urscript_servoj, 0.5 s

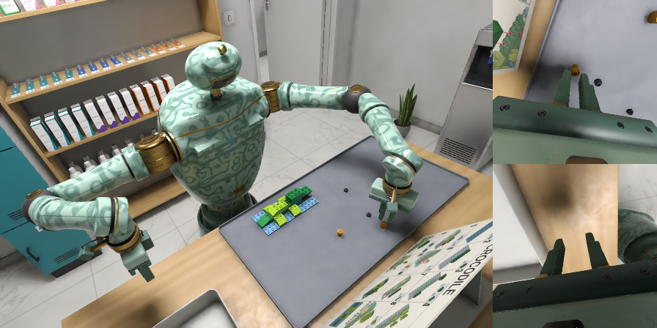R joints 116 96 -86 129 -127 129 -98, 359 -424 937, 0 0 -100, -100 7 0, 35. L joints 112 28 -108 68 -107 96 -70, 641 208 852, -1 0 -100, -98 -18 1, 14. Torso joints 201. Base. Camera 855 -390 1542, -66 42 -62, 61 78 -13
servoj([2.0164, 1.6693, -1.4938, 2.2449, -2.2253, 2.2429, -1.7119]) # right
rq_move(175) # right
servoj([1.9623, 0.4803, -1.8805, 1.1799, -1.8621, 1.6680, -1.2276]) # left
rq_move(222) # left
set_torso([0.201])
set_base([0.000, 0.000, 0.0000])

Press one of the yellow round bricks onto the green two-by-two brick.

servoj([1.9409, 0.4819, -1.8794, 1.1867, -1.8707, 1.6432, -1.2090]) # left
